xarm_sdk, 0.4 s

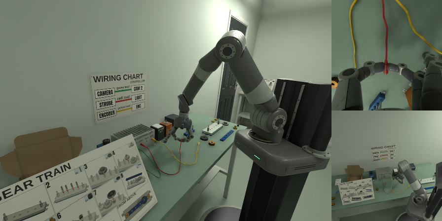R 383 -288 59, 3 2 -100, 90 -44 2, 5, tips 0 -17 157, 30 101 173, 0 11 159, -30 101 174. Base. Camera 703 565 563, -23 -92 -31, -97 23 3
arm.set_servo_cartesian([383.1, -287.9, 58.6, 178.9, -1.8, 63.9])
arm.set_gripper_position(26)
arm.move_thumb(0.0, -16.8, 157.3)
arm.move_index(30.3, 100.7, 173.5)
arm.move_middle(0.0, 11.2, 159.0)
arm.move_ring(-30.3, 100.7, 173.9)
base.move(0.0, 0.0, 0.0)

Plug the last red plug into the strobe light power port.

arm.set_servo_cartesian([401.8, -308.5, 68.3, 169.8, -11.2, 86.6])
arm.set_gripper_position(0)
arm.move_thumb(0.0, -5.3, 150.1)
arm.move_index(30.3, 94.7, 176.5)
arm.move_middle(0.0, -6.0, 149.3)
arm.move_ring(-30.3, 94.3, 175.8)
